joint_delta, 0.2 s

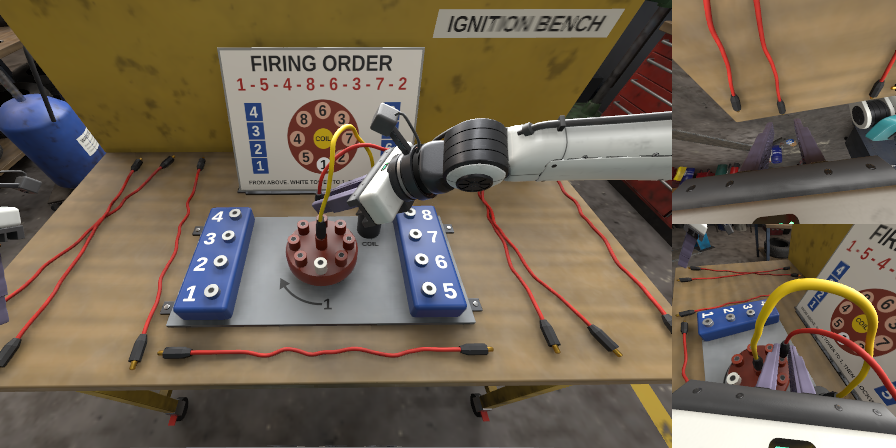R joints 99 40 -108 116 69 -30 29, 491 20 138, 37 66 -66, 87 -49 0, 16. L joints 109 66 -131 74 105 -110 0, 304 533 83, -64 2 -76, -3 -100 0, 38. Torso joints 374. Base. Head 0 50. Camera 147 0 488, 64 0 -77, 0 -100 0

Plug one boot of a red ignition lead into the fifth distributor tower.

R498502499500498501499484
